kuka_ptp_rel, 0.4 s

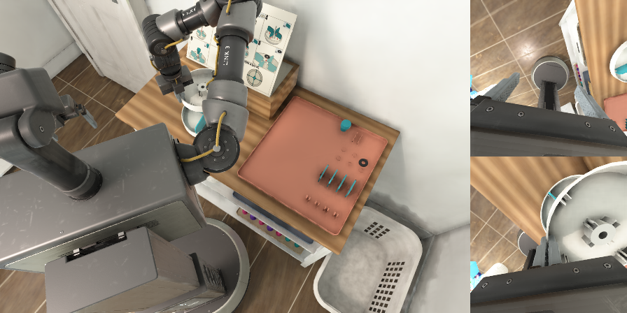R joints 116 33 -117 124 -68 10 -7, 449 -226 208, 2 1 -100, 10 -99 0, 3. L joints 122 18 -94 131 -74 27 -155, 371 110 312, 0 0 -100, 0 -100 0, 110. Torso joints 753. Base. Camera -242 -226 1003, 44 -11 -89, -35 -93 -6

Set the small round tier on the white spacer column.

R: PTP_REL {A1 -3.47, A2 0.26, A3 -0.97, A4 -0.09, A5 1.34, A6 -4.48, A7 -0.61}
R: GRIP(0.0)
L: PTP_REL {A1 -0.05, A2 0.04, A3 -0.05, A4 -0.03, A5 -0.01, A6 -0.04, A7 -0.10}
